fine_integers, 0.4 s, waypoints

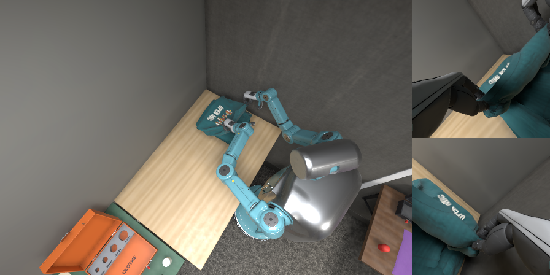R 589 -332 190, 12 1 -99, 99 7 12, 0, tips 16 38 125, 21 50 125, 4 49 126. L 546 -94 190, 12 0 -99, -99 0 -12, 0, tips 15 -42 124, 22 -52 126, 4 -49 125. Base. Camera 206 435 1385, 30 -29 -91, -72 -69 -2
58937,-33199,19026,20869,22400,1323,0,1566,3787,12489,2129,4956,12528,359,4870,12631,54595,-9354,19031,-21610,21561,-1298,0,1525,-4176,12449,2180,-5191,12607,420,-4943,12504,0,0,0

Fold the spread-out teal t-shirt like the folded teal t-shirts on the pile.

61871,-32743,23977,20600,21409,2613,0,2125,8103,9955,1831,2309,10922,585,3257,11602,57232,-8706,24047,-20769,21225,-2467,0,2135,-8253,9990,1773,-2218,10933,484,-3518,11674,-13,-6,1
